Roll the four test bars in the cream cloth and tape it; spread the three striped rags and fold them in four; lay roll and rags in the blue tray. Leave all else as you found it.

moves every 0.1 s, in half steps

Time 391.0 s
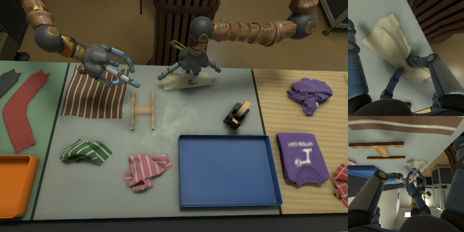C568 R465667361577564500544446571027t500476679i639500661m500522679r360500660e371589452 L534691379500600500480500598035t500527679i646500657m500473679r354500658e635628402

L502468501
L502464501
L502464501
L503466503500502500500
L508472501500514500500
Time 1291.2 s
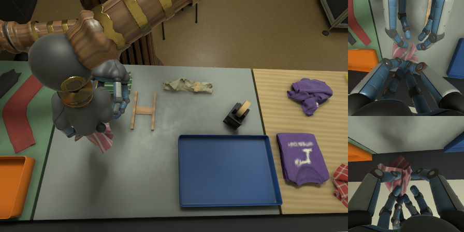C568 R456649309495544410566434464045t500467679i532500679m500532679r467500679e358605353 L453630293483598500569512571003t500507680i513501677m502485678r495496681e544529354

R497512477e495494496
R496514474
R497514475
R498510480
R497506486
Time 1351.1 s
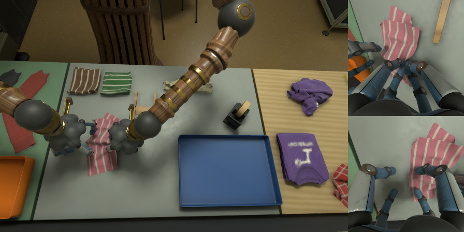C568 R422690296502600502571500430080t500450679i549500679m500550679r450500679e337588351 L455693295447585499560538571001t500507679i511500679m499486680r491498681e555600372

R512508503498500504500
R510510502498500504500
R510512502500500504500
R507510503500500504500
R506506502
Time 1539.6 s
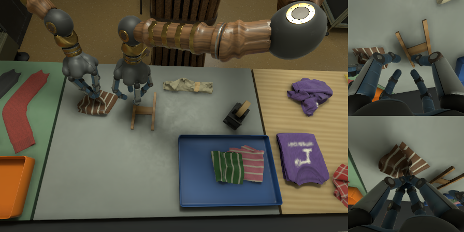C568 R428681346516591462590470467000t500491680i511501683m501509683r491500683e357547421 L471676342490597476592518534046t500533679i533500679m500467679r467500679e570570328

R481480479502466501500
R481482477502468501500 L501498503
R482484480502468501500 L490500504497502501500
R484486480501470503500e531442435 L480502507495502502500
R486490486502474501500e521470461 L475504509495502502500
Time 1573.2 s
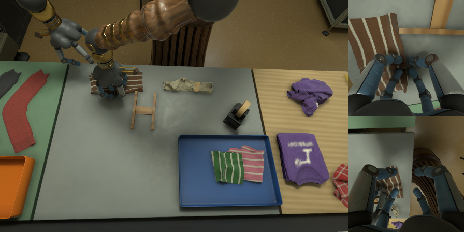C568 R411680393525597500569482571071t500454679i545500679m500545679r454500679e358535454 L447696356500599487571491430032t500524679i527500679m500472679r474500679e527563344

Lt500495500i495500500m500504501r506500500
Lt500495500i495500500m500505500r506500499
Lt500495500i494500500m500505500r506500499
Lt500495500i494500500m500505500r506500500
Lt500494500i494500500m500505500r505500500
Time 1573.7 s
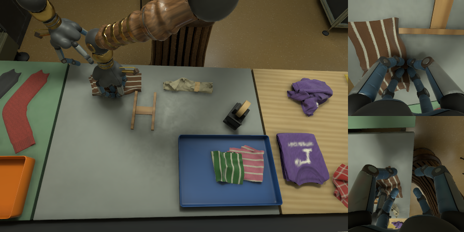C568 R411680393525597500569482571071t500454679i545500679m500545679r454500679e358535454 L447696356500599487571491430017t500517679i519500679m500480679r483500679e527563344

Lt500494500i494500500m500505500r505500500
Lt500494500i494500500m500505500r506500500
Lt500494499i493500499m500506499r506500499
Lt500493499i492500499m500506499r507500499
Lt500493499i492500498m500507499r508500500
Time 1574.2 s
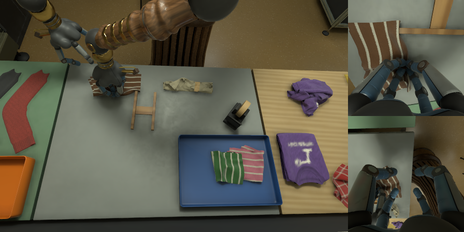C568 R411680393525597500569482571071t500454679i545500679m500545679r454500679e358535454 L447696356500599487571491430006t500510680i514500681m499484680r488500681e527563344

Lt500497499i497500498m501502499r509500500
Lt500487493i481500490m501517491r518500490
Lt500478486i468499480m501529481r530500478
Lt500471480i460499470m501538472r539501467
Lt500472481r539502469
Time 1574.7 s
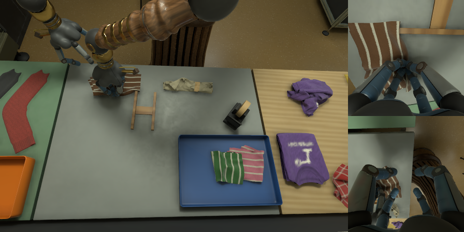C568 R411680393525597500569482571071t500454679i545500679m500545679r454500679e358535454 L447696356500599487571491430001t500507680i511501681m498486680r490498681e527563344

L502502505m502537473e502516501
L501502507e507522499
L501502509e507524499
L503502508e504520500
L503502508
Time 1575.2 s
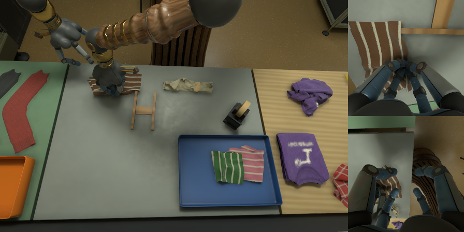C568 R411680393525597500569482571071t500454679i545500679m500545679r454500679e359535455 L447696357500599487571491430001t500507680i511500681m498486679r490498681e529566343

L501502507
L501502509
L501502509
L501504507
L501504507
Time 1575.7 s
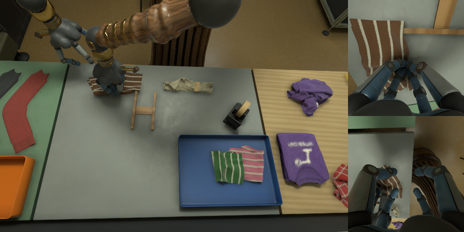C568 R411680393525597500569482571071t500454679i545500679m500545679r454500679e359535455 L447696358500599487571491430001t500507680i511500681m498486679r490498681e529566343

L503504508
L503504508
L503504508
L502504510
L502504510
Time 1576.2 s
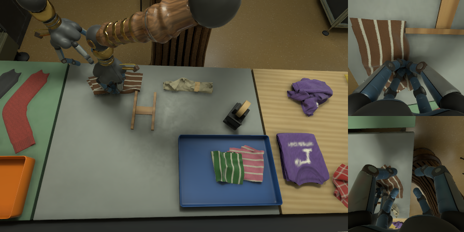C568 R411680393525597500569482571071t500454679i545500679m500545679r454500679e359535455 L447696360500599487571491430001t500507680i511500681m498486679r490498681e529566343

L502506510
hold
L503506508
L502506510
L502506510
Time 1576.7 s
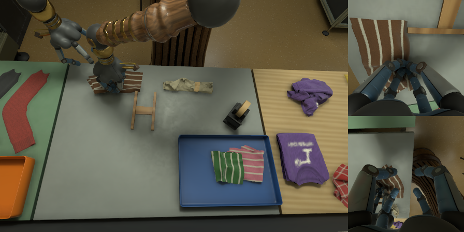C568 R411680393525597500569482571071t500454679i545500679m500545679r454500679e359535455 L447696361500599487571491430001t500507680i511500681m498486679r490498681e528567343

L502506510
L503506508
L504506506
hold
hold
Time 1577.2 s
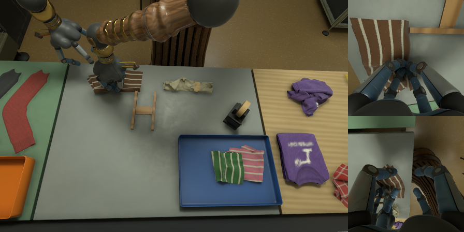C568 R411680393525597500569482571071t500454679i545500679m500545679r454500679e359535455 L447696362500599487571491430001t500507680i511500681m498486679r490498681e528567344

L504504502511500500500
L503502499522500500500
L502500496523500501500e526522489
R506498502 L502498496523500501500
R514500504499500502500 L501496498526500500500
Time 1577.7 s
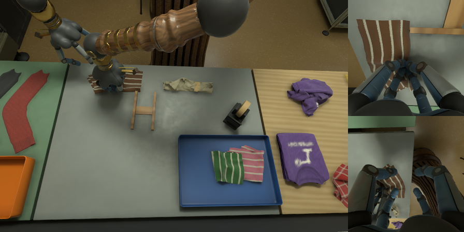C568 R412680393525597500569483571071t500454679i545500679m500545679r454500679e359535455 L447696362500600505571504429001t500507680i511500681m498486680r490498681e534570341

R526504504500500504500 L501496498526500500500
R539506505500500506500 L500494496523500501500
R548506505501500509500 L502494496523500501500
R552508504501500509500 L502494496523500501500e512530503
R556510501501500509500 L501494498523500501500
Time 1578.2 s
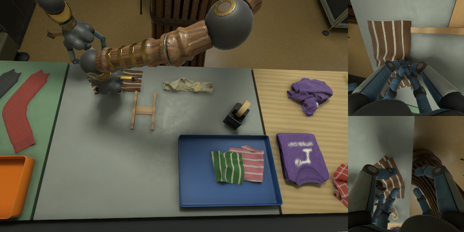C568 R423682394519598500570487570071t500454679i545500679m500545679r454500679e358544454 L447695361500596528571519432001t500507680i511500681m498486680r490498681e540579340

R558510502500500511500e492548458 L499494497523500501500
R560512501500500511500e493548445 L501496498523500501500
R565514501502500512500 L503496499515500500500
R566514502502500512500 L502498501
R558514502502498512500
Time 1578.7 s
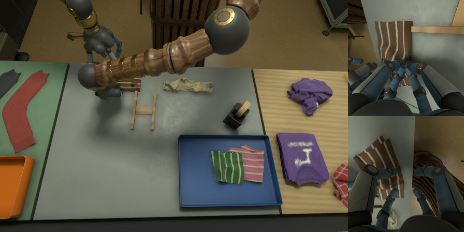C568 R439686394509600501571493570071t500454679i545500679m500545679r454500679e357563443 L446694361500591541571528435001t500507680i511500681m498486680r490498681e541585341

R546516504502498512500
R532518502501500509500
R522516500500500506500
R514514502500500504500
R509512504500500504500
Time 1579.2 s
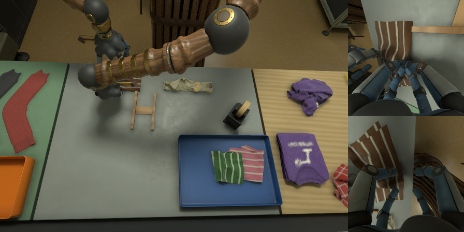C568 R445690394502600501571497571071t500454679i545500679m500545679r454500679e359577435 L446694361500591540571528435001t500507680i511500681m498486680r490498681e540585341

hold
R502502501
R502500501
hold
hold
R499504502
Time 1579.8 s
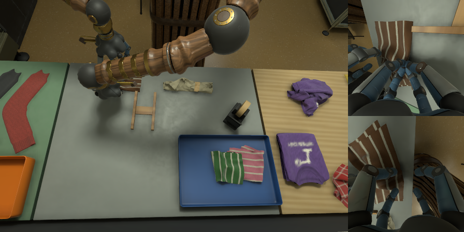C568 R445692394501600501571498571071t500454679i545500679m500545679r454500679e360579434 L446694361500591540571528435001t500507680i511500681m498486680r490498681e540585341

R497512501502500501500e499504502
R496516500e502508501
R496514498503500499500e501504498
R498512499e501506503
R502508501e504512510
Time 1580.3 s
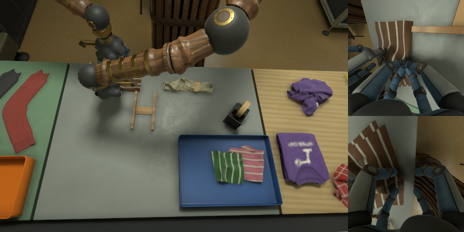C568 R444696393502600503571496571071t500454679i545500679m500545679r454500679e360581434 L446694361500591540571528435001t500507680i511500681m498486680r490498681e540585341

R503508503e505514515
R501508503e505514513
hold
hold
hold
Rt500504500i496500500m500495500r505499500
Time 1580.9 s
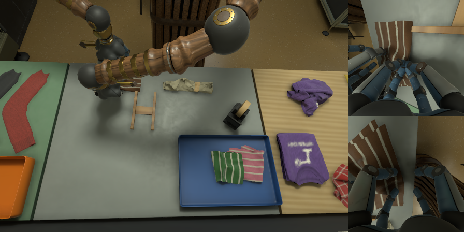C568 R444697393501600503571497571070t500455678i545500679m500545679r455501679e361583437 L446694361500591540571528435001t500507680i511500681m498486680r490498681e540585341

hold
Ri496500500
Rt500503500i496500500m500495500r504500500
Rt500503500i496500500m500495500r504500500
Rt500503501i496500500m500495500r504500500
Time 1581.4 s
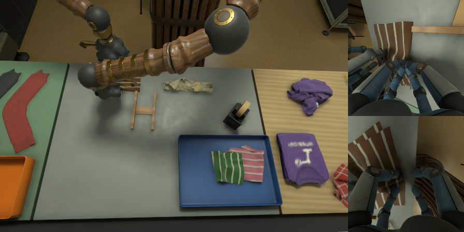C568 R444697393501600503571497571056t500461678i539500679m500537679r462500678e361583437 L446694361500591540571528435001t500507680i511500681m498486680r490498681e540585341

Rt500503501i496500500m500495500r504500500
Rt500503501i496500500m500495500r504500501
Rt500504500i496500500m500495500r504500500
Rt500504500i496500500m500495500r504500500
Rt500504500i496500500m500495500r505500500
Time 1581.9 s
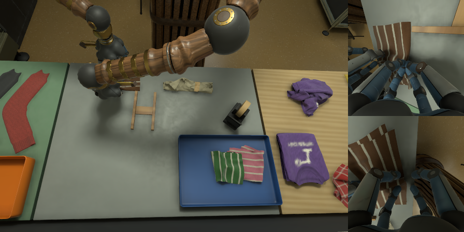C568 R444697393501600503571497571043t500468678i533500679m500530679r467500678e361583437 L446694361500591540571528435001t500507680i511500681m498486680r490498681e540585341

Rt500504500i496500500m500495500
Rt500504500i495500500m500495500r504500500
Rt500504500i495500500m500495500r504500500
Rt500504501i495500500m500495500r504500500
Rt500503501i495500500m500495500r504500500
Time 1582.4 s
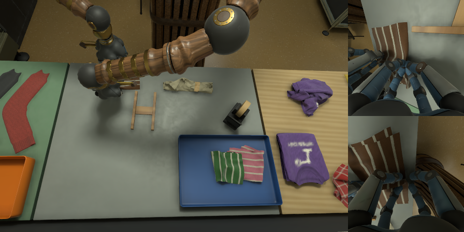C568 R444697393501600503571497571030t500474678i527500679m500524679r473500678e361583437 L446694361500591540571528435001t500507680i511500681m498486680r490498681e540585341

Rt500504501i495500500m500494500r504500501
Rt500505500i495500500m500494500r504500500
Rt500505500i495500500m500494500r505500500
Rt500505500i495500500m500494500r505500500
Rt500505500i495500500m500494499r505500500
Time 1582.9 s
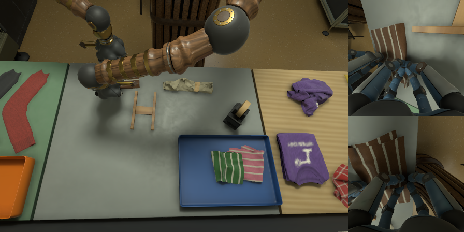C568 R444697393501600503571497571013t500482679i519500679m500515680r480499679e361583437 L446694361500591540571528435001t500507680i511500681m498486680r490498681e540585341

Rt500505500i494500500m500493499r505501500
Rt500505500i494500500m500494500r505501500
Rt500505500i494500500m500494500r506501500
Rt500506499i494500499m499492501r501500499
Rt500501499i493500499m499491500
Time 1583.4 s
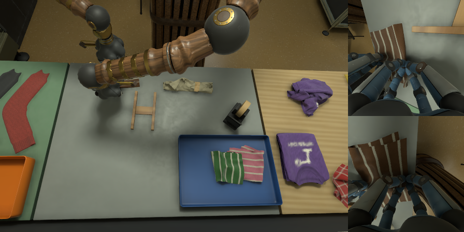C568 R444696393502600503571497571003t500486680i514499681m500508682r482500680e361583437 L446694361500591540571528435001t500507680i511500681m498486680r490498681e540585341

Ri491500499
Ri490501500m500497498
Ri489502498m501499498
Rt500508496i488502492m502490495r508500496
Rt500517491i476502482m504476486r521500488
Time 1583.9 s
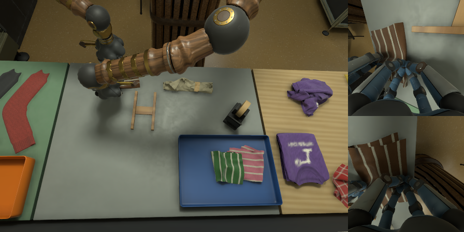C568 R444696393501600503571497571000t500485680i509498682m496504681r482500679e361583437 L446694361500592540571528435001t500507680i511500681m498486680r490498681e540585341

Rt500525485i465502471m504463475r532500479
Rt500526483i463502470m504461472r534501477
R503504499r533501477
R502504496
R502504496
R502504496
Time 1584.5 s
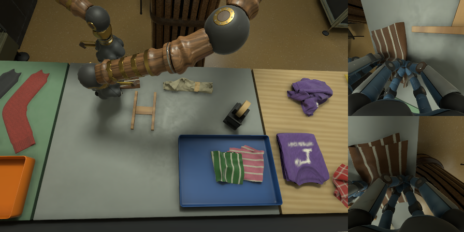C568 R444696393501600503571497571000t500485680i508497680m496502680r484498678e361583436 L446694361500592540571528435001t500507680i511500681m498486680r490498681e540585341

R502504494
R502504494
R502504496502500501500
R502504496
R502504494
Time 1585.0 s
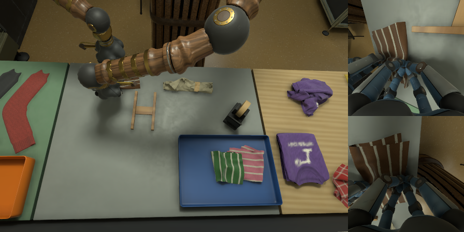C568 R444697391501600504571496571000t500485680i508497680m496502680r484498678e361583434 L446694361500592540571528435001t500507680i511500681m498486680r490498681e540585341

R502504494
R502504494
R502504494
R502504496
R502504496t500526483
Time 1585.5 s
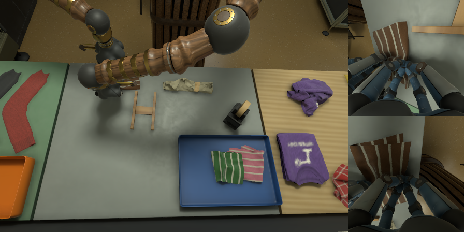C568 R444697390501600504571496571000t500485680i508497680m496502680r484498678e361584433 L446694361500592540571528435001t500507680i511500681m498486680r490498681e540585341

R500504496
R502504496
R502504496
R502504494
R502504494
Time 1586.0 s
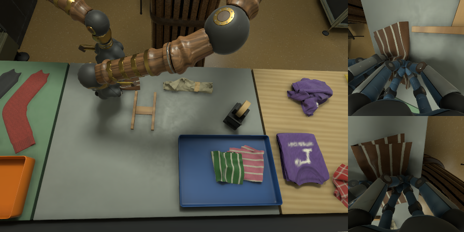C568 R444697388501600504571496571000t500485680i508497680m496502680r484498678e361584432 L446694361500592540571528435001t500507680i511500681m498486680r490498681e540585341

R502504496
R500504496502500501500
R500504496
hold
hold
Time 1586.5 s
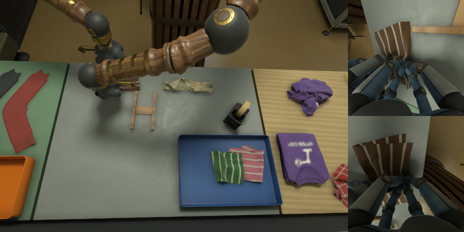C568 R444696387501600505571496571000t500485680i508497680m496502680r484498678e361584430 L446694361500591540571528435001t500507680i511500681m498486680r490498681e540585341

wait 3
R502498501499498497500 L502498501500496500500
R502492501499496497500 L503496499501494498500
R503484499497494497500e496484505 L501492498499494497500
R503476497497492497500e493478506 L501490498499492497500
R502474496497490497500 L501488498499492497500
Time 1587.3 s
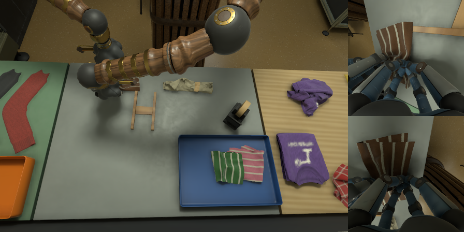C568 R444694386503600503568496573000t500485680i508497680m496502680r484497678e360581431 L446693361500592540574527438001t500507680i511500681m498486680r490498681e541584341

R502472494497492497500 L502488494500492496500
R501470492497496497500 L501482492
R499468491498500495500 L498474488502500496500
R500466489499502493500 L499468487500502494500
R499466487499502493500 L499464487500502494500e479478504
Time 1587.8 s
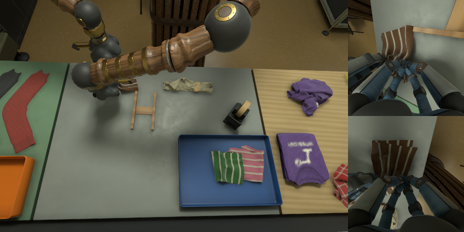C568 R444685383507600501565494576000t500485680i508497680m496502680r484497678e358572431 L446687358503591541577524441001t500507680i511500681m498486680r490498681e539581341

R500472489 L499466487
R501478492499500497500 L500472489499502497500
R502486494 L502484496
R503494499 L501494503501500498500
hold
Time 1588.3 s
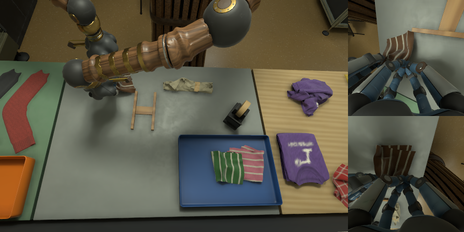C568 R444681381510600501565493576000t500485680i508497680m496502680r484497678e357568431 L446682355505591541577522440001t500507680i511500681m498486680r490498681e538577340

hold
hold
hold
R499490497499502497500 L500490496501500498500
R494480493498502495500 L495480491500500496500
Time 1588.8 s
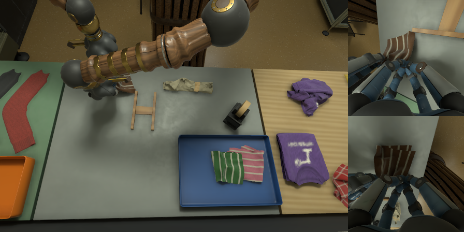C568 R443679380511599500566493575000t500485680i508497680m496502680r484497678e357567432 L445681354507591541578521441001t500507680i511500681m498486680r490498681e537577341

R490472487499502493500e494468519 L490470487500502494500
R492466484499502491500 L490466483499502491500
R493464480499502491500 L491462479499502491500
R494464478499502493500 L495462476500502494500
R499466476498502495500 L499464476500502496500e470482514
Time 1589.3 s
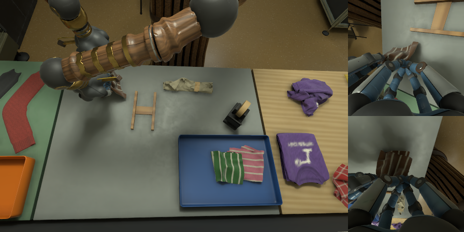C568 R441671375518598499566489574000t500485680i508497680m496502680r484497678e356558435 L443672349513590541578517439001t500507680i511500681m498486680r490498681e530574344

R503466473 L503466473
R504464469498502499500 L504464469498502499500
R506464466 L505466467498502499500
R506468464498502499500 L504468465498502499500
R506474464497502501500 L506470466497502501500
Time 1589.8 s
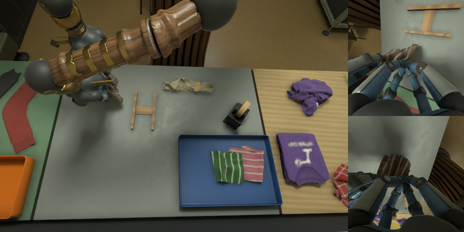C568 R442662366519598497567489573000t500485680i508497680m496502680r484497678e356552429 L443664340515590540577515438001t500507680i511500681m498486680r490498681e528569344

R511476463497502503500 L511474463497502503500
R517478464496502505500 L518476462494502504500e506482492
R526480463495502507500 L526480463495502507500e522480483
R535482463495502507500 L533480462495502507500
R542482461496500505500 L540482460496500505500
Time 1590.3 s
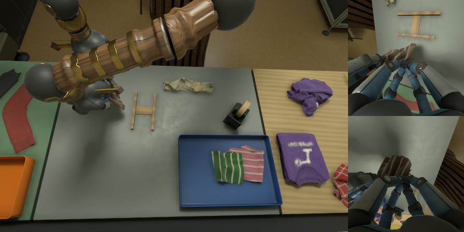C568 R448656354514599494569495572000t500485680i508497680m496502680r484497678e358551416 L449657328511593536575516436001t500507680i511500681m498486680r490498681e534564339

R547484461496500505500 L544482462496500505500
R549486460495502507500 L548484462498502506500
R549488460496502505500 L549486460498502506500
R547490459496500505500 L550490458496502505500e536486482
R547494459496500505500 L547492459496500505500
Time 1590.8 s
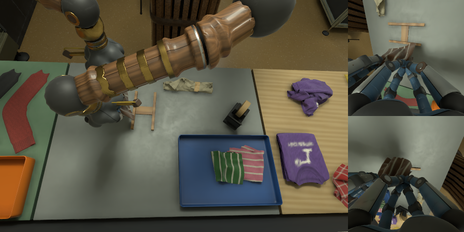C568 R459654343509599491570500572000t500485680i508497680m496502680r484497678e363554395 L460655317507594533574517435001t500507680i511500681m498486680r490498681e548560332

R546496456496502505500 L545494458498500504500
R544496456496502505500 L544496457498502504500
R545498454494500504500 L544498456496502505500
R547498455494500504500 L545500454496500505500
R550498453496502505500 L547500455496500505500e527498492
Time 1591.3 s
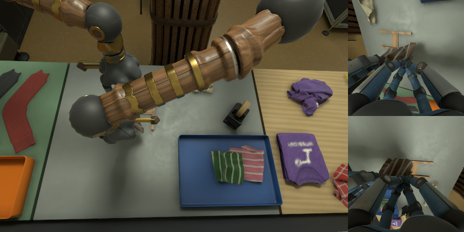C568 R472653329505599487570506571000t500485680i508497680m496502680r484497678e373558376 L473654303503595530572519434001t500507680i511500681m498486680r490498681e560559329

R548500453496502505500 L548500453
R548500453496500505500 L548498453497502503500
R548500453496500505500 L546498452496502505500
R545500454496500505500 L546498452496500505500
R543500453496500505500 L543500453496500505500
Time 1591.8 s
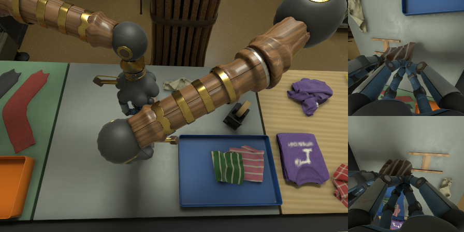C568 R484654315500599484570511570000t500485680i508497680m496502680r484497678e387560359 L485655289500596527571519432001t500507680i511500681m498486680r490498681e568559327

R541500454496502505500e550498452 L540500456496500505500e516506498
R540502456496502505500 L539502458496500505500e513506499
R538504455496500505500 L538504455498500506500e506514500
R537508453495500507500 L537508453499500508500e500520500
R536514450497500507500 L538514451499500508500e495524502
